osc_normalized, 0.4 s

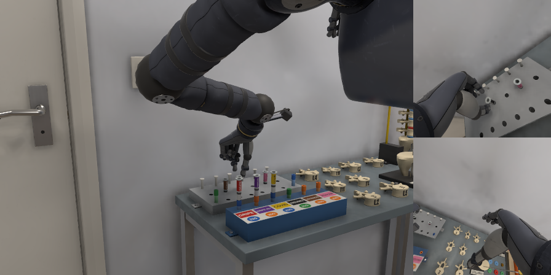R 530 -205 438, 0 0 -100, 100 0 0, 96, tips 15 -12 123, 21 106 124, 4 106 125, -13 107 122, -28 104 102. L 593 76 59, 6 1 -100, -98 -16 -6, 16, tips 14 -25 125, 15 -69 126, 6 -43 74, -10 -40 66, -22 -39 59. Camera -328 466 367, 93 -30 -21, -31 -95 -2

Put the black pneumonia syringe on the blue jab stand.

[0.000, 0.000, 0.000, 0.000, 0.000, 0.000, -1.00, 0.000, 0.000, 0.000, 0.000, 0.000, 0.000, 0.000, 0.000, 0.000, 0.000, 0.000, 0.000, 0.000, 0.000, 0.000, -0.008, -0.003, -0.076, 0.000, 0.000, 0.000, 0.66, 0.000, 0.000, 0.000, 0.000, 0.000, 0.000, 0.000, 0.000, 0.000, 0.000, 0.000, 0.000, 0.000, 0.000, 0.000]
